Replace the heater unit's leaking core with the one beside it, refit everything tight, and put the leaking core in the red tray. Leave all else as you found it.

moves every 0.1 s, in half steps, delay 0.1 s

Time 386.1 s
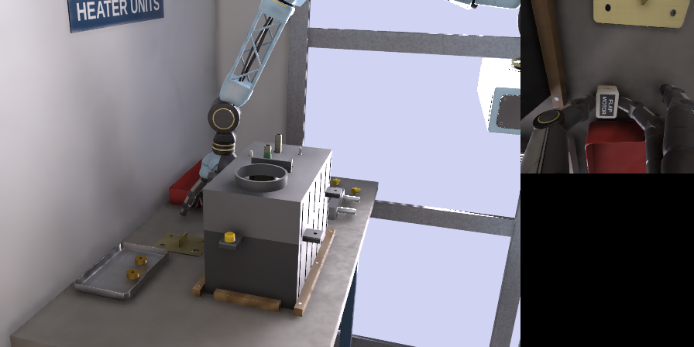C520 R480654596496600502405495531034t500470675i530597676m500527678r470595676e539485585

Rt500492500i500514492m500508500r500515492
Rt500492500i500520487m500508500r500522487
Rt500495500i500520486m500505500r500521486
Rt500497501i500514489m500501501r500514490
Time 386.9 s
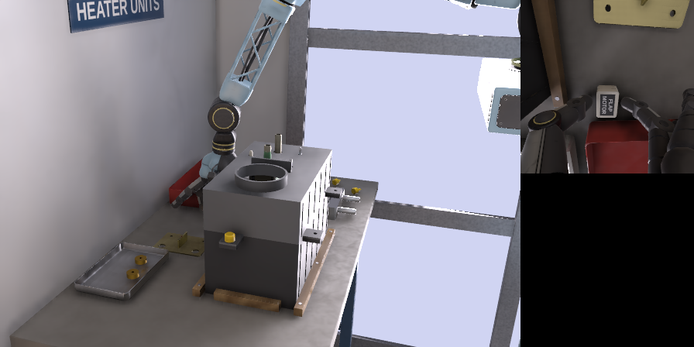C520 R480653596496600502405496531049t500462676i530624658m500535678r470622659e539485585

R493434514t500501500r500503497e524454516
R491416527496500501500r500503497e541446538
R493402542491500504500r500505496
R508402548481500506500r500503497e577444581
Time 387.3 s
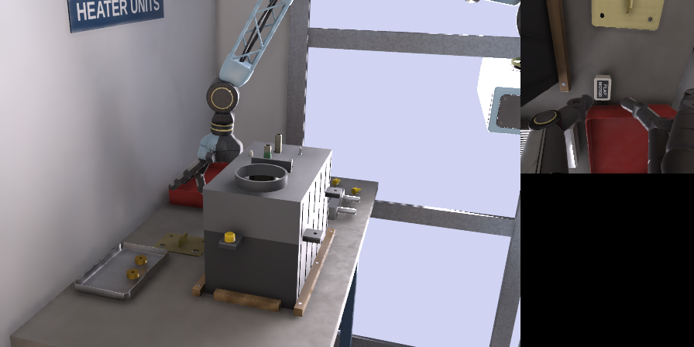C520 R478640599495600501405495531048t500463676i530624657m500534678r470619662e544476588

R528410543471500509500e591450595
R544422536466500511500r500505496e602460600
R553438526464500512500r500505496e606476600
R560454517462502513500e605492598
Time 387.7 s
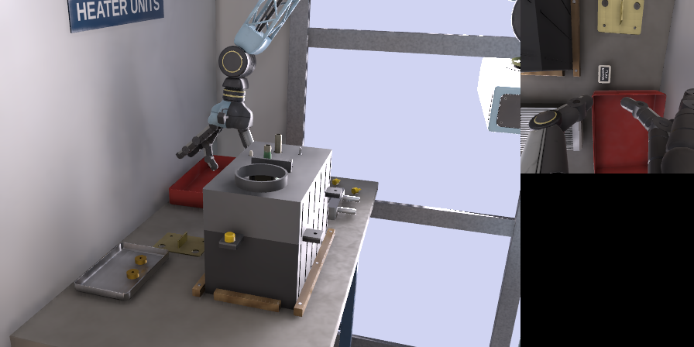C520 R484622607488598483405494531048t500463676i530624657m500534678r470621661e561465604

R563464512460502514500r500503497e604504594
R568470510458502514500e608514593
R578476506456500513500e609528590
R582480502454500514500e610534583
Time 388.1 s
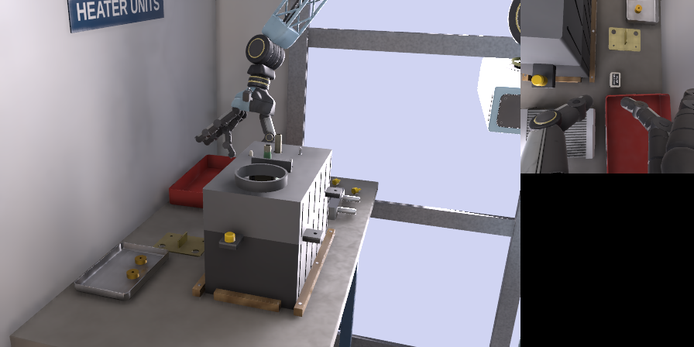C520 R496614608479589460406493534048t500463676i530624657m500534678r470624657e581464622

R594480493446502517500e613544580
R606480480440502522500e612554576
R599490461442504521500e604564568
R579502439451504517500
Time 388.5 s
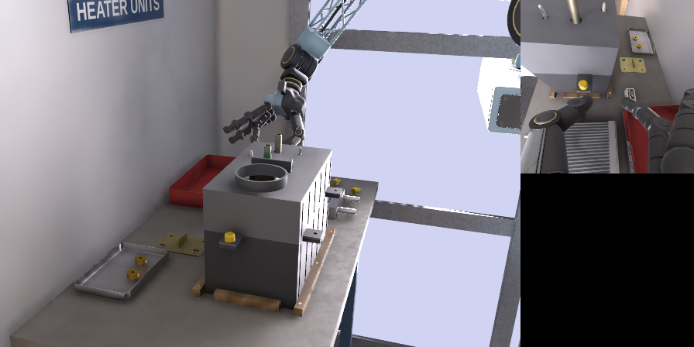C520 R515609606468566432407493537048t500463676i530624657m500534678r470625657e603470637

R546510432467502509500
R520512447483500505500
R503508471
hold
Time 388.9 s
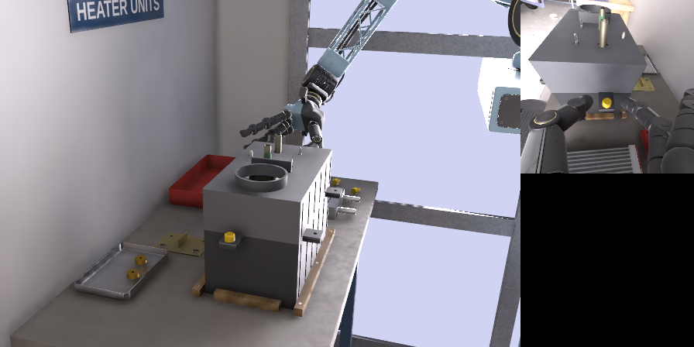C520 R523610595463550422408494539048t500463676i530624657m500534678r470625657e615481645

hold
hold
hold
R497506497t500503500m500496500
R493510494t500505500m500494500
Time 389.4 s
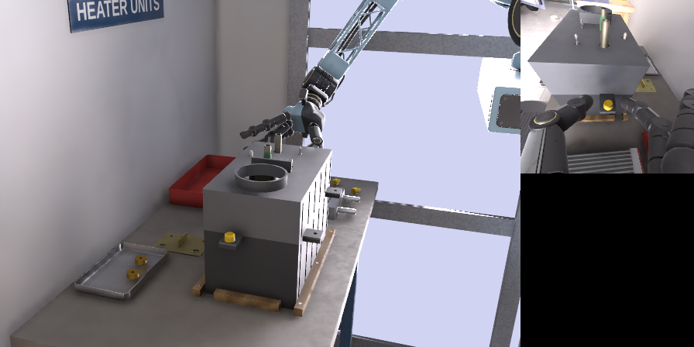C520 R523610594464550421408495539048t500463676i530624657m500534678r470625657e615482645

R492518490t500505500m500494500
R491522488t500502500m500499500
R492526490498500501500t500508498i500499501m500487496r500497503
R491526493t500502500i500500499m500499500r500500501
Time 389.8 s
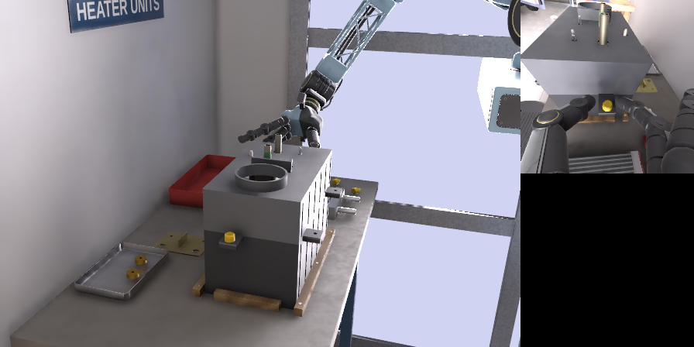C520 R522613592464550421408495539038t500467676i530624657m500529678r470625657e613485645

R495524498500500500500t500505499i500499500m500494499r500499501
R499518496t500500501i500502498m500505502r500501499
R499510498i500503497
Rt500499501i500503497m500504501
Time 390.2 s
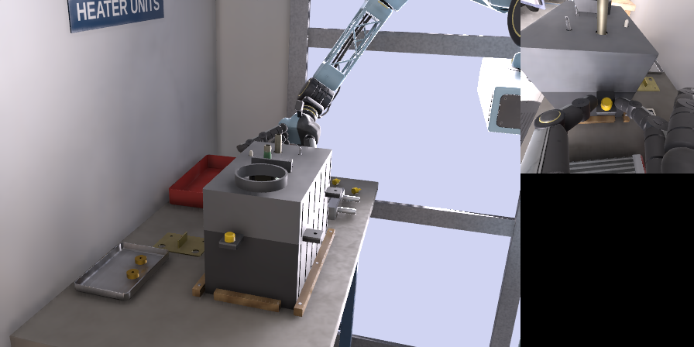C520 R520618591464549421408495539029t500471675i530620661m500524677r470623659e612490646

Rt500499500i500505496
Ri500503497
hold
Rt500501500i500504496m500496500
Rm500494500
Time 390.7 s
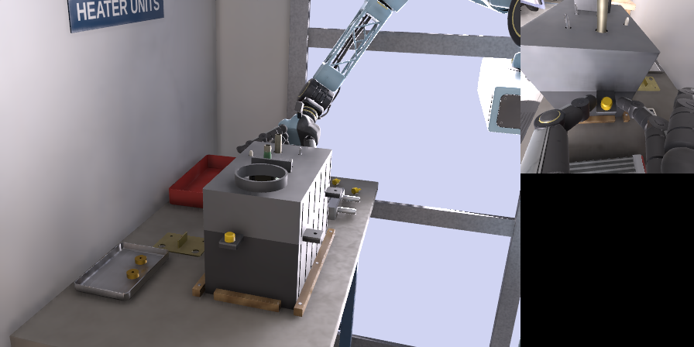C520 R520618591464549421408495539034t500470676i530619662m500527678r470623659e611490646

hold
Rm500498500
Rt500510497i500503498m500485494r500499500
Rt500518494i500499501m500474489r500496503
Rt500521492i500494505m500470486r500492506
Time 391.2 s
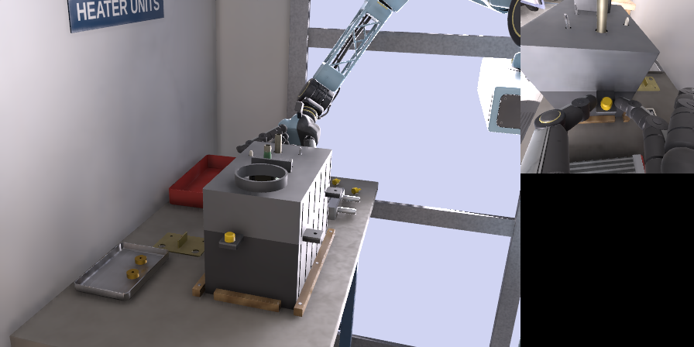C520 R520618591464549421408495539029t500471676i530621661m500523678r470622659e612490646

Rt500522491i500492507m500470485r500493505
Rt500524490i500491507m500465481r500496503
Rt500526489i500493505m500461478r500499501
R501502504t500528487i500494504m500457474
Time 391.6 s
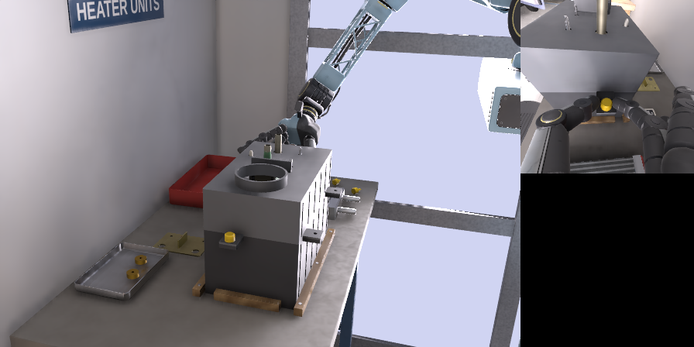C520 R520618591464549421408495539020t500475674i530614666m500518676r470608670e612490646

R503498507t500528486i500497502m500456473r500501499
R504482509t500526488i500497502m500457473
R504456509t500528487i500497502m500455472
R503446507r500497502
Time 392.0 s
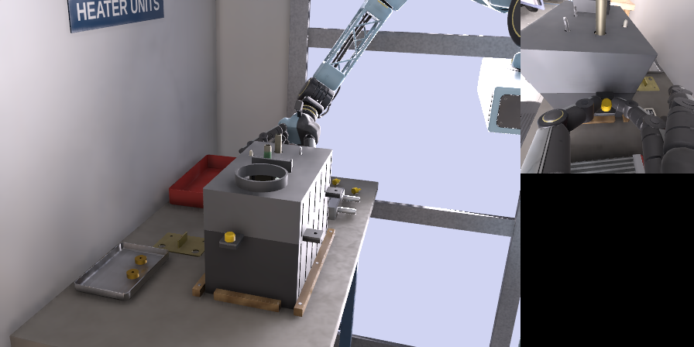C520 R520617591464550421408496540014t500480673i530608670m500517677r470608670e612489646

R502466506r500495503
hold
Rt500522491i500499501m500461478
Rt500516494i500496502m500468484r500495503
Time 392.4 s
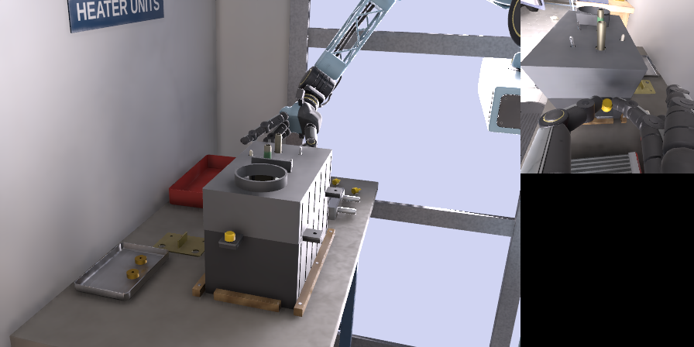C520 R521610592464550421408495539012t500481673i530606672m500516676r470604672e614483645

R502496499t500511497m500476489r500494503
R501486504502500499500t500507498m500484493
R504474511509500496500t500504499i500497501m500489496r500499500
R514478535534498489500t500504499m500492497r500499500e502416471
